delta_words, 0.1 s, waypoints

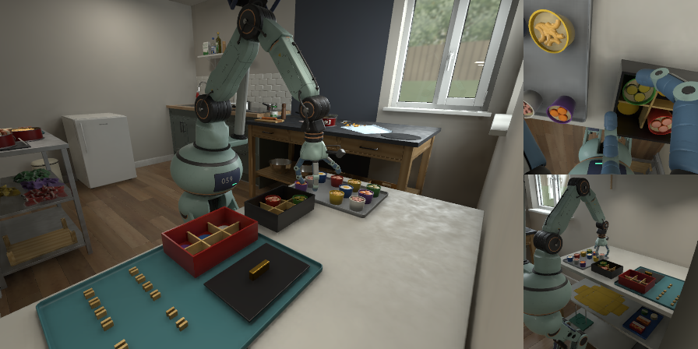R 181 313 824, 7 100 4, -89 8 -44, 113, tips 0 -111 126, 35 21 146, -36 21 146. Base. Camera 1194, 0 33 94, 100 0 0

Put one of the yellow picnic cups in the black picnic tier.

R right 27 up 2 away 15 ccw 18 open 1t500500500i500500500m500500500 B500501500
